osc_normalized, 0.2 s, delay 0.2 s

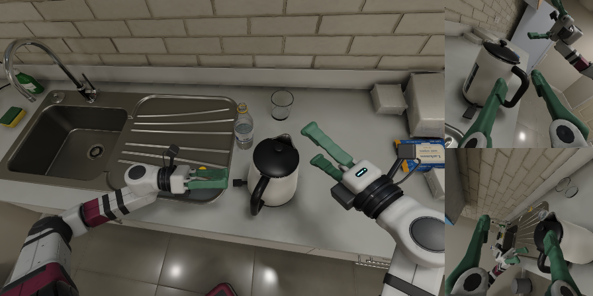R 575 195 336, 11 97 -23, 21 -24 -95, 100. L 413 311 206, 80 -59 -6, -38 -59 71, 46. Camera 332 88 741, 21 47 -86, 81 -58 -12

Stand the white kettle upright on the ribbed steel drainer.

[0.000, 0.000, 0.000, 0.000, 0.000, 0.000, -1.00, 0.016, -0.049, -0.162, 0.182, -0.196, -0.193, 0.09]
